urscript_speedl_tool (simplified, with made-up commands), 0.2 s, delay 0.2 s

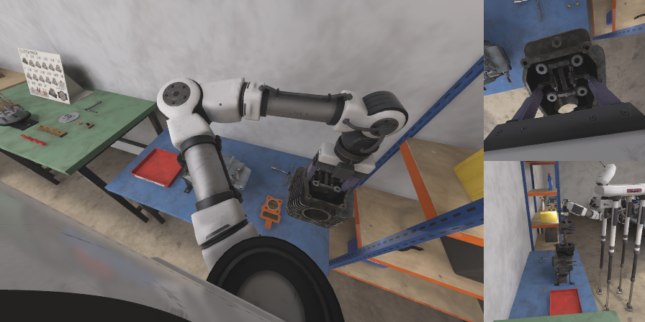R 243 392 253, 0 100 2, 94 1 -34, 88. Base. Head 21 50. Camera 793, 0 77 64, 100 0 0

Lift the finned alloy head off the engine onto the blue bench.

speedl(in_tool([-0.070, 0.101, 0.189, 0.00, 0.00, 0.00]), a=5)
rq_move(0)
set_base([0.000, 0.000, 0.00])
set_head([0.00, 0.00])
